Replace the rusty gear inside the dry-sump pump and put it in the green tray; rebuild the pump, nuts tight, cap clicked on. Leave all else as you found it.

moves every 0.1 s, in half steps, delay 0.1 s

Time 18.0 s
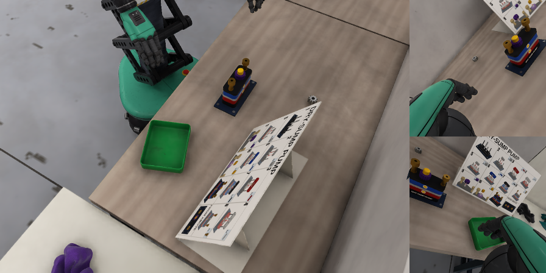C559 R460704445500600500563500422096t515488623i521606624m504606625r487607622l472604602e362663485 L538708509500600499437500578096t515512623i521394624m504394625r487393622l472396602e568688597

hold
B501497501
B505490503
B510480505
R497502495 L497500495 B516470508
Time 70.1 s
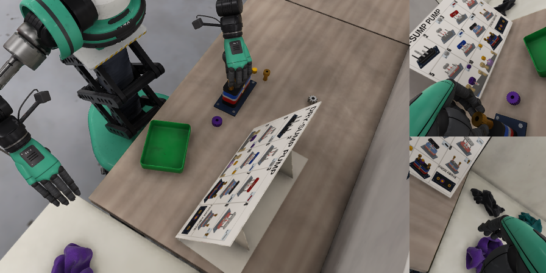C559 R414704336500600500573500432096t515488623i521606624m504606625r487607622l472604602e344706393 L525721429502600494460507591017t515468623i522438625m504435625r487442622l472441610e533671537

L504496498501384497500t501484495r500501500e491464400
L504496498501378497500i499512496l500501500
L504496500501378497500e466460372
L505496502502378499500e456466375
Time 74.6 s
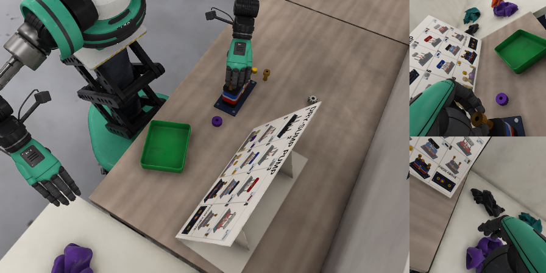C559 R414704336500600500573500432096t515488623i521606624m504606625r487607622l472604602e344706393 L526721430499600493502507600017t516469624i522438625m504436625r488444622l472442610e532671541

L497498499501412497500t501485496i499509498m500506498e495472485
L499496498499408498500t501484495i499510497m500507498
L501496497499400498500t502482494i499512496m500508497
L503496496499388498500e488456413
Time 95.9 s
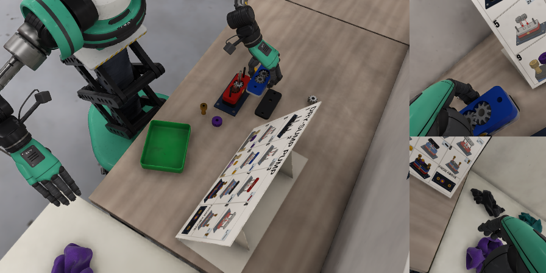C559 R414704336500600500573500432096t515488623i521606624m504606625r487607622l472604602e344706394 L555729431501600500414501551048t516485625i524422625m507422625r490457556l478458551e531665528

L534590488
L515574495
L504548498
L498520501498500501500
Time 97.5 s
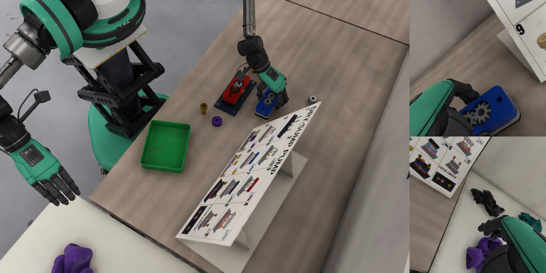C559 R414704336500600500573500432096t515488623i521606624m504606625r487607622l472604602e344706394 L561748429501600499414502551048t516485625i524422625m507422625r490457556l478458551e533673523

hold
hold
hold
L499500503502502499500t501481497i499509499m500509498
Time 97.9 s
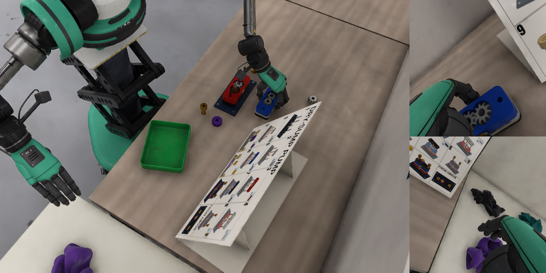C559 R414704336500600500573500432096t515488623i521606624m504606625r487607622l472604602e344706393 L561748429501600499414502551048t516485625i524422625m507422625r490457556l478458551e533673523

Lt500498500i500501500m500501500
L498498501500500500500t500501500i500499500m500499500
L500496500t500501500i500498500m500498500
L500486500t500502500i500498500m500498500
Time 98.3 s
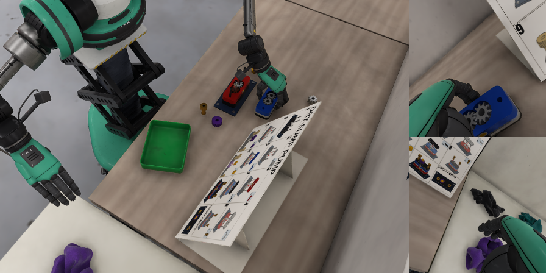C559 R414704336500600500573500432096t515488623i521606624m504606625r487607622l472604602e344706393 L561748429501600499414502551052t515487625i524420626m507420626r490457556l478458551e533672523

L500472500t500502500i500498500m500498500
L500456500t500508500i500493500m500493500r500501502l500501501
L500452500t500511500i500488500m500488500r500502506l501502505
L500456500t500515500i500484500m500484500r500501504l500501504
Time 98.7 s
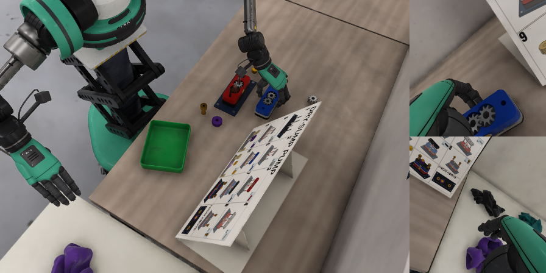C559 R414704336500600500573500432096t515488623i521606624m504606625r487607622l472604602e344706393 L561742429501600499414502551061t516492625i524415626m507415626r490458557l478459551e532670525

L500466500t500516499i500483499m500483499r500503505l500501503
L500480500t500514498i500487499m500486500r500502504l500500502
hold
Lm500496500r500500502
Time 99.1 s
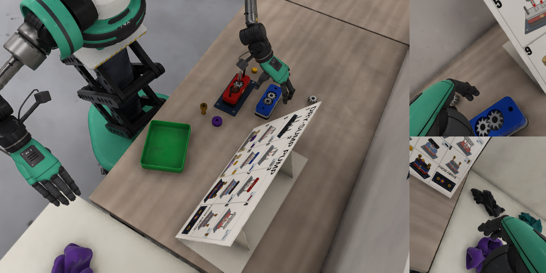C559 R414704336500600500573500432096t515488623i521606624m504606625r487607622l472604602e344706393 L561737429501600499414502551096t515510624i524395625m507396626r490461563l478460556e532669526

Lr500500502l500500502
hold
Lr500499501
Lr500499501l501500501
hold
Li499498499m499500500r500500502
Li498498499r500501515l501503507
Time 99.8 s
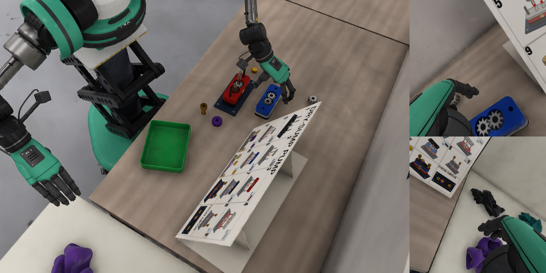C559 R414704336500600500573500432096t515488623i521606624m504606625r487607622l472604602e344706393 L561737429501600499414502551096t516512623i524397625m507393625r490460566l479460559e532669526

Lm498500500r498485543l500499529
Li498497499m498500500r497458553l497474547
Lr496435539l492439538
Lr499446515l493438516
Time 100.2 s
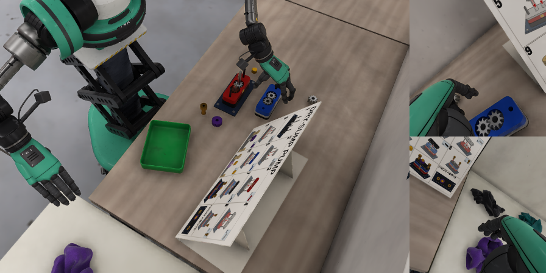C559 R414704336500600500573500432096t515488623i521606624m504606625r487607622l472604602e344706393 L561737429501600499414502551096t516512623i521396625m504393625r487424622l477438607e532669526

Lr501474500l496462498
Lr501490498l499485494
L498494501t499492501i500503501m500504500r500501499l500501501
L498480501t500490501i500509501m500509500r500507500l500502501
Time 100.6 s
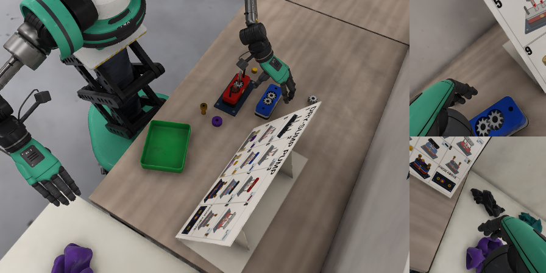C559 R414704336500600500573500432096t515488623i521606624m504606625r487607622l472604602e344706393 L561736429501600499414502551096t515511623i521395624m504394625r488395622l472398604e532669526

L495460503i500511501m500512500r500510500l500507503
L483438506t500494500i500505500m500505500r500504500l500502501
L466422512i500503500m500505500r500503500e490466520
L444422522t500494501i500501500m500501500l500501501e487460528
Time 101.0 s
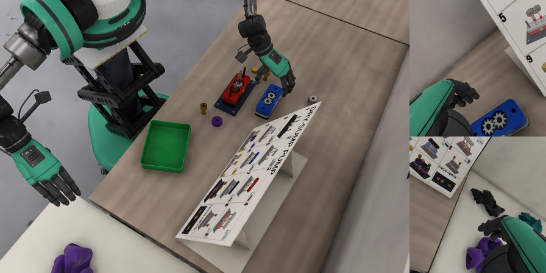C559 R414704336500600500573500432096t515488623i521606624m504606625r487607622l472604602e344706393 L557726430501600499414502551082t515501624i521405626m504404626r488404622l472403606e531665529

L427436528502500499500t500499500m500503500
L418464532m500501500
L418496532t500502500
L427530528
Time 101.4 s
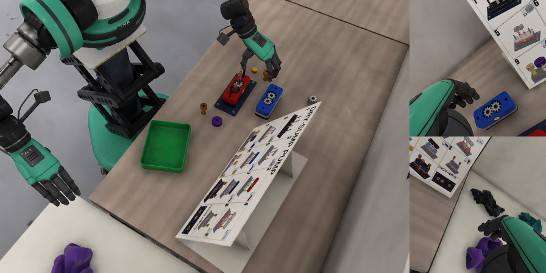C559 R414704336500600500573500432096t515488623i521606624m504606625r487607622l472604602e344706394 L542718436502600499414502551078t515499624i521406626m504406625r488405622l472406607e529660535

L440556524500500500500e503508505
L458578518e506516493
L474582510e507518488
L489570505
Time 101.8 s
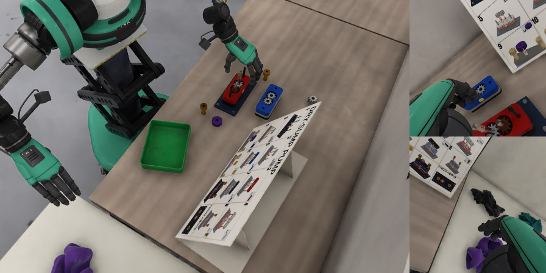C559 R414704336500600500573500432096t515488623i521606624m504606625r487607622l472604602e344706393 L533731440503600499414503551079t515500625i521406626m504406625r488405622l472406607e530663534

L496546502
L498522501
L498508501
hold
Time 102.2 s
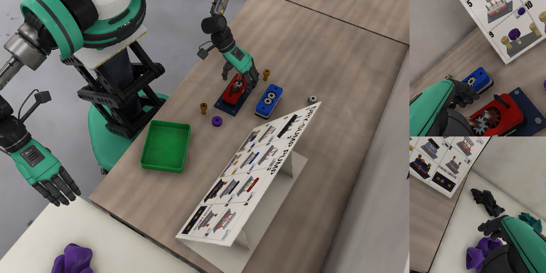C559 R414704336500600500573500432096t515488623i521606624m504606625r487607622l472604602e344706393 L533738440502600499414503551079t515500625i521406626m504406625r488405622l472406607e531665533

hold
Ll500501500
L502510499t500494500i500505500m500506500r500505500l500506502
L502520499t500489500i500511500m500512500r500511500l500511502
L502524499t500489500i500511500m500512500r500511500l500512500
